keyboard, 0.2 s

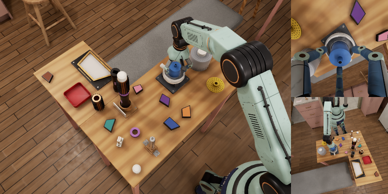R 156 969 657, 0 100 -1, -93 0 36, 72, tips 0 -44 147, 38 22 147, -38 22 147. Base. Camera 1084, 1 89 46, 100 -2 0

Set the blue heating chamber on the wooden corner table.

> f5
